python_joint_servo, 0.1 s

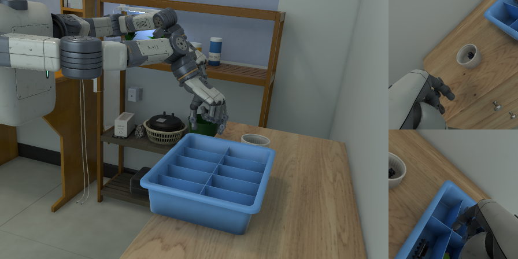R joints 90 -9 -89 60 53 -79 71, 544 119 125, 2 -4 -100, 100 1 1, 36, tips 15 12 124, 15 82 125, 6 43 74, -10 40 66, -21 39 59. L joints 69 90 -57 118 74 -70 29, 419 352 175, 1 8 -100, -100 -1 -1, 36, tips 15 -12 124, 15 -82 125, 7 -43 75, -9 -40 66, -22 -39 60. Torso joints 475. Camera 764 -785 460, -26 90 -35, 95 30 9
right.servo_j([1.567, -0.150, -1.551, 1.051, 0.924, -1.383, 1.239])
right.gripper.move(0.036)
right.move_thumb(0.015, 0.012, 0.124)
right.move_index(0.015, 0.082, 0.125)
right.move_middle(0.006, 0.043, 0.074)
right.move_ring(-0.010, 0.040, 0.066)
right.move_little(-0.021, 0.039, 0.059)
left.servo_j([1.207, 1.573, -0.995, 2.059, 1.293, -1.214, 0.513])
left.gripper.move(0.036)
left.move_thumb(0.015, -0.012, 0.124)
left.move_index(0.015, -0.082, 0.125)
left.move_middle(0.007, -0.043, 0.075)
left.move_ring(-0.009, -0.040, 0.066)
left.move_little(-0.022, -0.039, 0.060)
torso.move(0.475)

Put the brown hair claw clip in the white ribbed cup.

right.servo_j([1.584, -0.149, -1.541, 1.053, 0.936, -1.394, 1.232])
right.move_thumb(0.014, 0.011, 0.125)
right.move_index(0.015, 0.081, 0.126)
right.move_middle(0.006, 0.043, 0.075)
left.servo_j([1.225, 1.564, -0.977, 2.050, 1.309, -1.247, 0.503])
left.move_thumb(0.016, -0.012, 0.124)
left.move_middle(0.007, -0.043, 0.074)
left.move_ring(-0.010, -0.040, 0.066)
torso.move(0.457)
